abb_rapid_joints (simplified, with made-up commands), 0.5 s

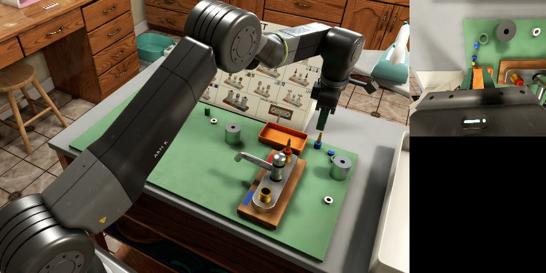R joints 13 68 33 0 79 69, 754 -221 113, -1 0 -100, -99 -15 0, 21. Torso joints 491. Base. Camera -39 -360 715, 63 41 -66, 55 -84 0
MoveAbsJ [12.5,68.2,33.0,0.2,79.0,68.8], v10, fine, tool0;
g_MoveTo 20.8;
Set_torso [490.6];
Set_base [0.0,0.0,0.0];

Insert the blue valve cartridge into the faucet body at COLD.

MoveAbsJ [12.6,71.6,29.9,-0.1,78.5,68.3], v60, fine, tool0;
